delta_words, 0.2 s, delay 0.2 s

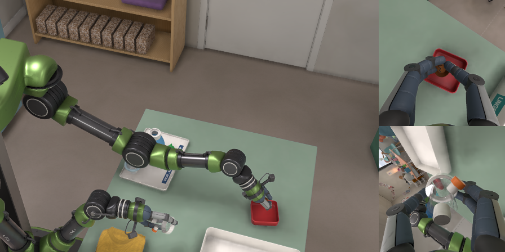R -6 1421 934, 81 58 7, -57 74 36, 48, tips 0 -34 145, 12 33 147, -12 30 146. L 352 1493 1090, 54 81 24, 31 7 -95, 4, tips 0 12 145, 12 -2 144, -12 -16 146. Base. Camera 2414, 3 72 70, 100 -5 0

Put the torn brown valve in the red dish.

R right 0 close 15t500518496i500480495m500489497 L left 6 down 37 near 6 tipaway 0 close 4t500495498i500500500m500509497 B500500500
